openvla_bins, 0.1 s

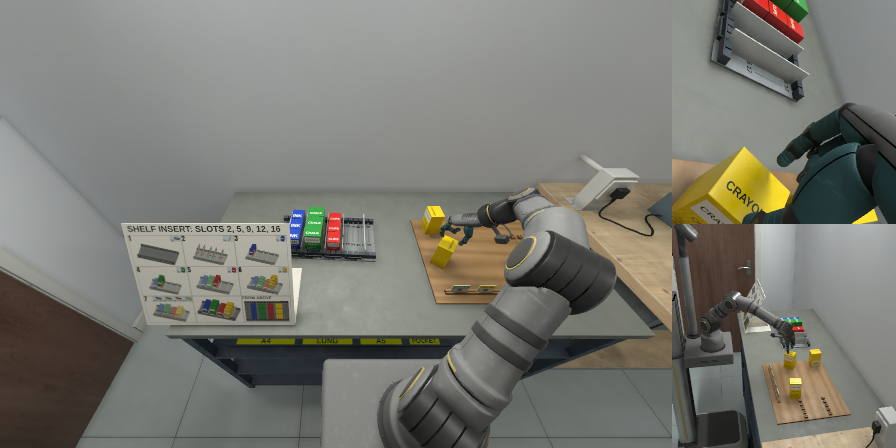R 361 45 728, 0 69 72, -80 -43 41, 28, tips 12 12 105, 13 67 106, 6 36 62. Base. Head 0 46. Camera 682, 0 -70 -72

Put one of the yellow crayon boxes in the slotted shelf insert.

128 129 129 127 128 128 114 128 127 128 128 129 128 128 128 128 128 128 128 128 128
